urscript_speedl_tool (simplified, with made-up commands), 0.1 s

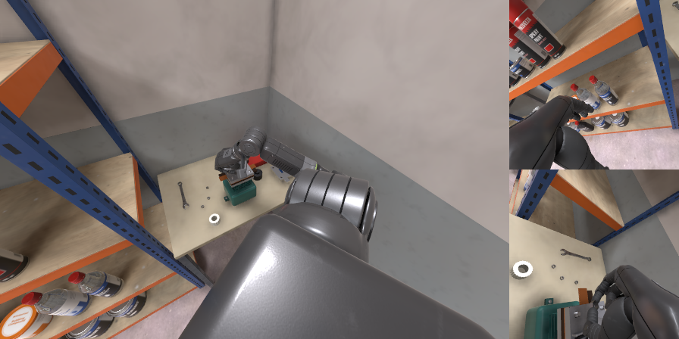R -104 511 453, 3 97 22, -99 0 15, 2, tips 18 34 106, 18 56 109, 7 45 62, -10 43 56, -22 42 51. L -395 572 -69, 0 100 0, 80 0 -60, 96, tips 15 12 123, 21 -106 124, 4 -106 125, -13 -107 122, -28 -104 102. Base. Head -58 47. Camera 715, 0 74 68, 100 0 0

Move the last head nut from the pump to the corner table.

right: speedl(in_tool([0.007, 0.104, 0.039, 0.14, 0.00, 0.61]), a=5)
right: rq_move(255)
right: set_thumb([0.000, 0.000, 0.000])
right: set_index([0.000, 0.000, 0.000])
right: set_middle([0.000, 0.000, 0.000])
right: set_ring([0.000, 0.000, 0.000])
right: set_little([0.000, 0.000, 0.000])
left: speedl(in_tool([0.000, 0.000, 0.000, 0.00, 0.00, 0.00]), a=5)
left: rq_move(0)
left: set_thumb([0.000, 0.000, 0.000])
left: set_index([0.000, 0.000, 0.000])
left: set_middle([0.000, 0.000, 0.000])
left: set_ring([0.000, 0.000, 0.000])
left: set_little([0.000, 0.000, 0.000])
set_base([0.000, 0.000, 0.00])
set_head([0.00, 0.00])
